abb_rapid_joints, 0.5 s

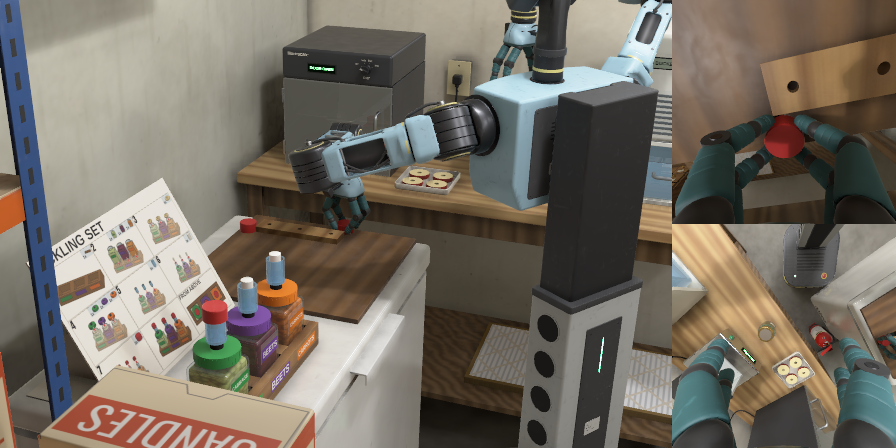R joints -8 133 37 119 -41 88 136, 348 -219 358, 0 0 -100, 0 100 0, 112, tips 19 -66 131, 19 66 131, -19 66 131, -19 -66 131. L joints 62 48 -77 101 -109 85 75, 465 202 31, 0 -1 -100, 92 40 0, 19, tips 19 18 130, 19 -17 130, -19 -17 130, -19 17 130. Torso joints 735. Base. Camera -1202 1355 905, 76 -51 -40, -56 -83 0
T_ROB_R: MoveAbsJ [-7.6,133.0,37.4,118.9,-41.1,88.0,135.8], vmax, fine, tool0;
T_ROB_R: g_MoveTo 111.7;
T_ROB_R: Set_thumb [18.6,-65.9,131.2];
T_ROB_R: Set_index [18.6,65.7,131.2];
T_ROB_R: Set_middle [-18.6,65.7,131.2];
T_ROB_R: Set_ring [-18.6,-65.7,131.2];
T_ROB_L: MoveAbsJ [62.2,48.4,-76.8,101.1,-109.3,85.2,74.6], vmax, fine, tool0;
T_ROB_L: g_MoveTo 19.3;
T_ROB_L: Set_thumb [19.1,18.1,129.6];
T_ROB_L: Set_index [18.6,-17.4,130.1];
T_ROB_L: Set_middle [-18.6,-16.6,129.9];
T_ROB_L: Set_ring [-18.6,16.9,130.0];
Set_torso [735.2];
Set_base [0.0,0.0,0.0];

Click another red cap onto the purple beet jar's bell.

T_ROB_R: MoveAbsJ [-7.6,133.0,37.4,119.0,-41.0,88.0,135.8], vmax, fine, tool0;
T_ROB_L: MoveAbsJ [64.7,63.1,-71.6,112.0,-101.9,89.5,70.4], vmax, fine, tool0;
T_ROB_L: g_MoveTo 4.1;
T_ROB_L: Set_thumb [18.1,7.1,126.1];
T_ROB_L: Set_index [18.6,-0.4,123.1];
T_ROB_L: Set_middle [-18.6,-1.1,123.9];
T_ROB_L: Set_ring [-18.6,1.4,124.0];
Set_base [0.0,0.1,0.0];
